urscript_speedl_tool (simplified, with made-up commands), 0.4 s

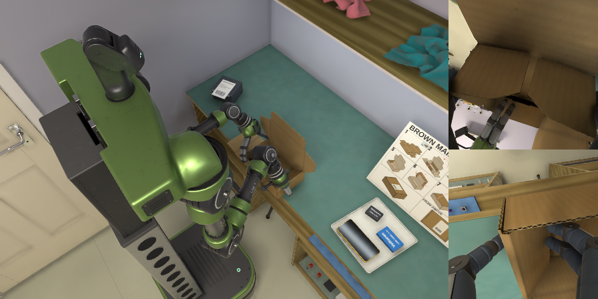R 103 1317 708, 14 97 20, -55 -9 83, 45, tips 0 -26 145, 12 37 146, -12 36 146. L 16 1322 887, 25 74 -63, 79 22 57, 126, tips 0 91 134, 12 -84 140, -12 -84 140. Base. Camera 2121, -9 82 57, 99 11 0

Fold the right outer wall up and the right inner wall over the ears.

right: speedl(in_tool([0.001, -0.012, 0.010, 0.42, -0.09, -0.17]), a=5)
right: rq_move(186)
right: set_thumb([0.000, 0.010, 0.000])
right: set_index([0.000, -0.007, 0.000])
right: set_middle([0.000, -0.007, 0.000])
left: speedl(in_tool([0.000, 0.000, 0.000, 0.00, 0.00, 0.00]), a=5)
left: rq_move(0)
left: set_thumb([0.000, 0.000, 0.000])
left: set_index([0.000, 0.000, 0.000])
left: set_middle([0.000, 0.000, 0.000])
set_base([0.000, 0.000, 0.000])
